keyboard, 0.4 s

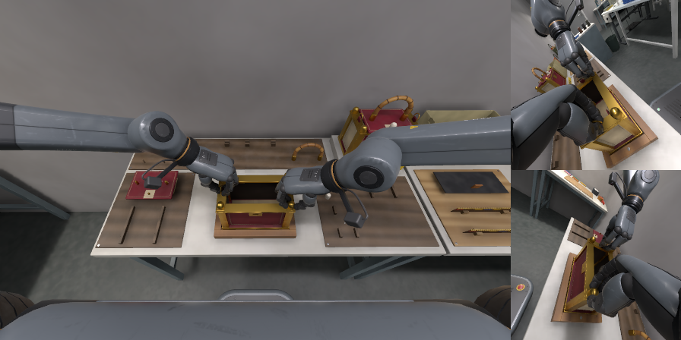R 93 476 231, -1 100 0, -93 0 38, 11, tips 18 34 123, 25 63 125, 6 61 124, -14 43 56. L -87 479 272, 0 100 1, -100 0 0, 0, tips 16 -37 123, 24 -52 124, 6 -53 124, -14 -43 56. Base. Head 0 55. Camera 1405, 0 82 57, 100 0 0

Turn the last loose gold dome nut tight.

R> a2 q9 l1 z3 thumb -2 -13 4 index 1 12 4 middle 0 8 3
